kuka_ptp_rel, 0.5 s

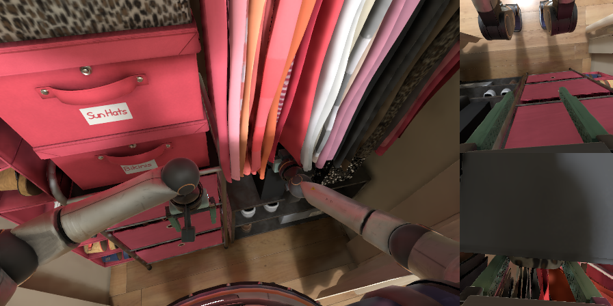R joints 18 32 -45 67 -72 -24 119, 600 -289 242, 96 0 -27, 0 100 0, 71. L joints 50 15 -77 101 52 -97 78, 347 16 291, 0 0 -100, 0 100 0, 80. Torso joints 294. Camera 113 -18 867, 60 -14 -79, -24 -97 0

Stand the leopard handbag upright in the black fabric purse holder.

R: PTP_REL {A1 -3.79, A2 3.07, A3 0.47, A4 7.01, A5 5.90, A6 -2.10, A7 -5.56}
R: GRIP(75.7)
